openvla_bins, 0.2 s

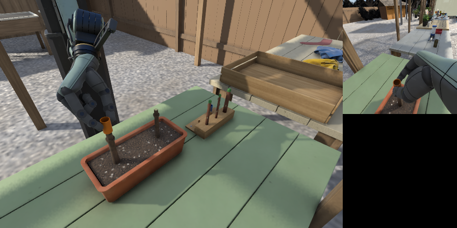R -162 15 434, 51 84 18, -58 49 -65, 7, tips 19 38 148, 21 73 150, 8 54 76, -14 52 68. Camera 495, 0 -80 -60

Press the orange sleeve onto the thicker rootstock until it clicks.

128 132 131 128 128 128 0 128 128 128 128 128 128 128 128 128 128 128 128
